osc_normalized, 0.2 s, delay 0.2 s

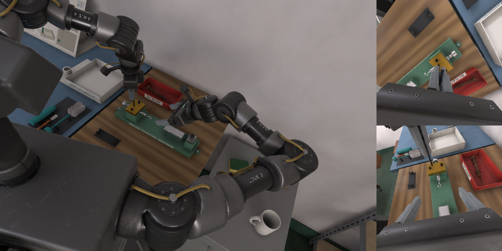R 506 -149 127, 21 74 -64, 96 -28 0, 93. L 533 -1 149, 0 0 -100, 94 35 0, 5. Base. Camera -79 -260 790, 64 2 -76, 21 -96 16

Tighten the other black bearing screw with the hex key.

[0.000, 0.000, 0.000, 0.000, 0.000, 0.000, -0.69, 0.028, -0.022, -0.001, -0.003, 0.007, 0.666, 1.00, 0.000, 0.000, 0.000]
